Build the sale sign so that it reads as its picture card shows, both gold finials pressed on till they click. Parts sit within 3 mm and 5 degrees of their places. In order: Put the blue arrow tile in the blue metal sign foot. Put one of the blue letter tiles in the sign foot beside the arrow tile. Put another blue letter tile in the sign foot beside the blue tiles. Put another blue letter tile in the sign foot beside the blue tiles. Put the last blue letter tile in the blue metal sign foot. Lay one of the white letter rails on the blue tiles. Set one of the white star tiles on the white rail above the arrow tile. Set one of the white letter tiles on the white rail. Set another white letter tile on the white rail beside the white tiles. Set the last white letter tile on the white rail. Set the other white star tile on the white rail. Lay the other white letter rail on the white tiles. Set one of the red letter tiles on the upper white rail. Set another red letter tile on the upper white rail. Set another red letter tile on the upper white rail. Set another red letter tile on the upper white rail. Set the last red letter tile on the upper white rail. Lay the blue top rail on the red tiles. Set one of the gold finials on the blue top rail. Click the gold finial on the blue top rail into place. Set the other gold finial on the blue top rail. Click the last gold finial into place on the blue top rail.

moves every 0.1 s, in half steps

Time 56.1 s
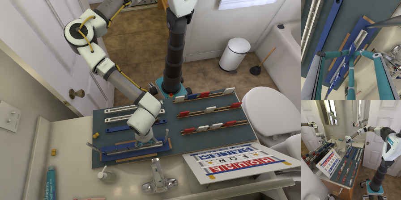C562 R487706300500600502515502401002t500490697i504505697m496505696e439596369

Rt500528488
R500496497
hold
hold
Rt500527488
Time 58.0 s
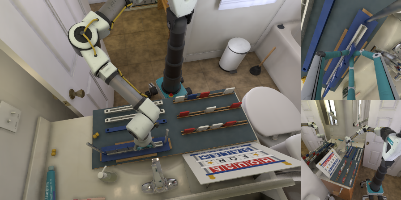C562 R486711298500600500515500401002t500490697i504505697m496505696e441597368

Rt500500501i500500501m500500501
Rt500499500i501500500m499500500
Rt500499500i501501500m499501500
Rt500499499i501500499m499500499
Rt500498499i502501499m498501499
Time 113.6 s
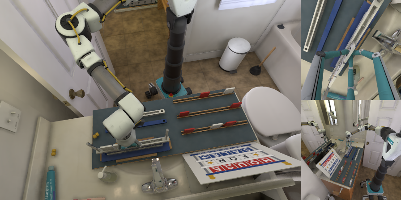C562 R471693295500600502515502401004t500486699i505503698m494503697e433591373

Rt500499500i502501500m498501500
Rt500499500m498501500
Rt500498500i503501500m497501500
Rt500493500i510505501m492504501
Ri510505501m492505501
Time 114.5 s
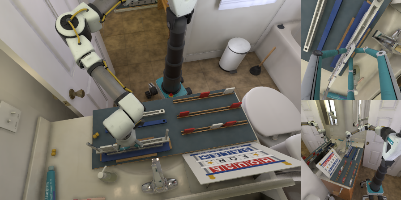C562 R471692295500600502515502401027t500479699i517510699m483510699e433591374

R508444512
R522428524
R543432545i501501500
R569454567
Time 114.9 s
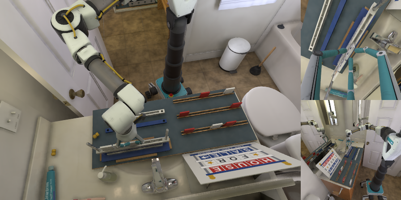C562 R474682298500600501515501401027t500480699i517510699m482510700e430588376

R586480584
R595492592
R600498593e501500498
R602504590501500498500e506498492
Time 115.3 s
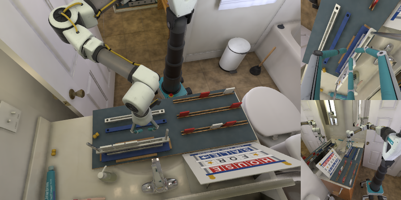C562 R490680313500600501515501401028t500480699i518510699m482510700e428588378

R606510582
R610516575
R615520569
R614524566
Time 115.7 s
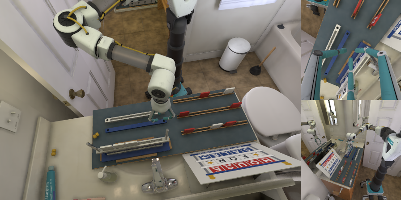C562 R506682325500600501515501401028t500480699i518510699m482510700e433590373

R616526565
R617526563
R617526563e569524456
R617526563498500499500e576524457
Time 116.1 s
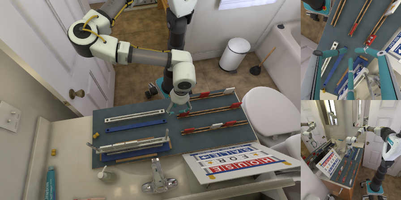C562 R529688337500600502515502401028t500480699i518510699m482510700e445594364

R616526562e582526459
R614526563e586532463
R616526562e591536467
R616526562e596536471
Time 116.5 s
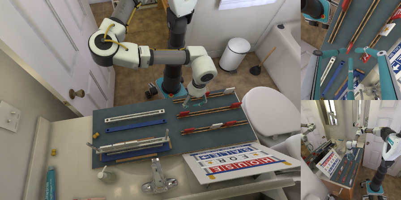C562 R550693348500600501515501401028t500480699i518510699m482510700e461600357

R617526563e600534475
R616526565e603534480
R616526562e607534486
R614526563e609534493
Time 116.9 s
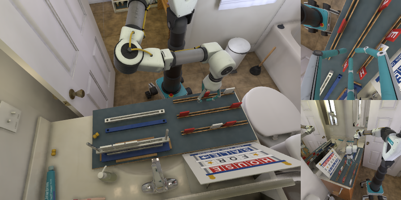C562 R570698358500600501515501401028t500480699i518510699m482510700e481606353

R616526562498498499500
R616526562
R616526562
R614526563e615530519
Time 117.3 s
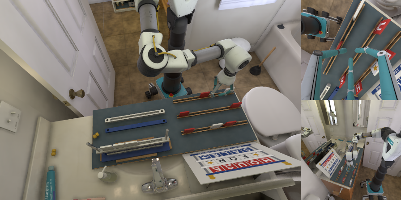C562 R588702367500600501516501401028t500480699i518510699m482510700e502612354

R616524562e614528526
R616524562e612524532
R604522557e601524536
R583518547e581518532
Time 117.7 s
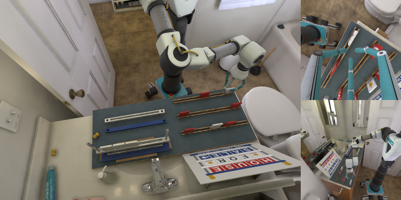C562 R611708379500600501516501401028t500480699i518510699m482510700e523617359

R555512531
hold
R509500505
hold
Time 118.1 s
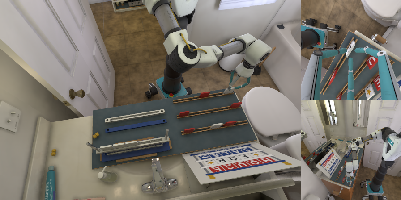C562 R618709383500600501516501401028t500480699i518510699m482510700e530618362

R500498503
hold
hold
hold
R500500503
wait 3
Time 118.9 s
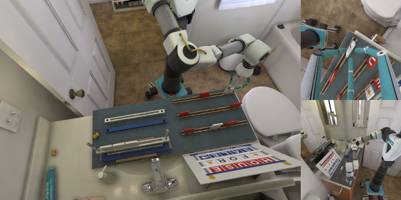C562 R618710383501600501516501401028t500480699i518510699m482510700e530619362

R502516501
R502534501499502502500
R500546503
R503544503
